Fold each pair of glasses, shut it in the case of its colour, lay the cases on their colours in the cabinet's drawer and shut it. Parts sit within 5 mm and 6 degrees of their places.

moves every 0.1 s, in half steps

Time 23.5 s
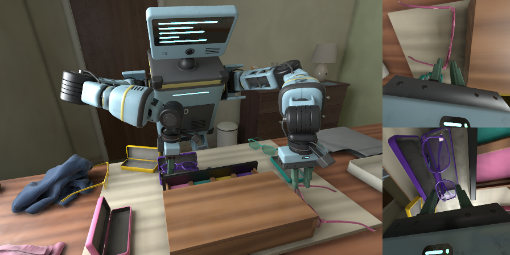C524 R476601400487598512518514403045e411526406 L578598367515599500402515509020e592530440

R497524505
R499524504500500500500
R500520502
R500514500
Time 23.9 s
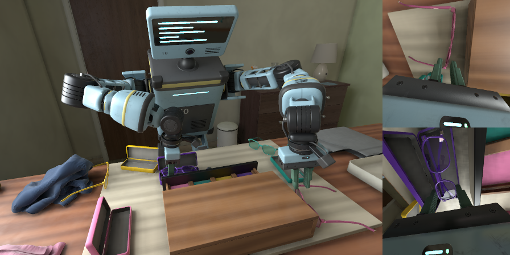C524 R476606401486598512518514403045e411528406 L578599367515599500402515509020e592530440

R500506500
R500502500
hold
hold
R500500500500500500510
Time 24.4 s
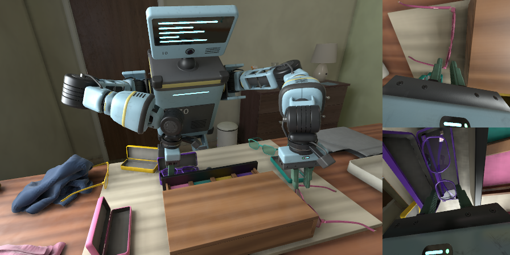C524 R476607401486598512518514403045e411529406 L578599367515599500402515509020e592530440

R500500500500500500508
hold
hold
R500498500
